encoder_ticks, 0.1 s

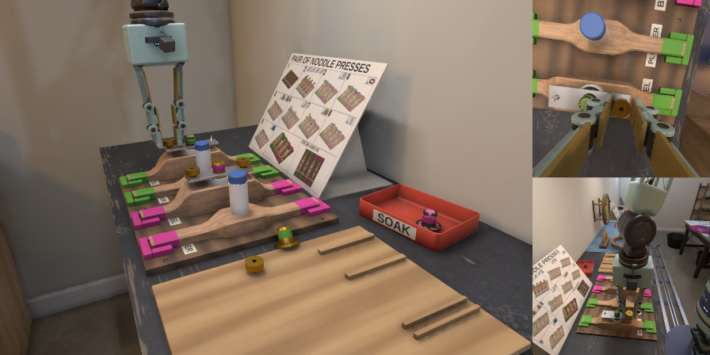R joints -19 33 133 0 14 110, 548 177 99, 0 0 -100, -100 1 0, 31. Torso joints 146. Camera 398 -697 329, 38 85 -37, 90 -42 -3
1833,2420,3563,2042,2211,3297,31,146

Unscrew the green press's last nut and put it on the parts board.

1833,2420,3563,2042,2210,3295,16,146
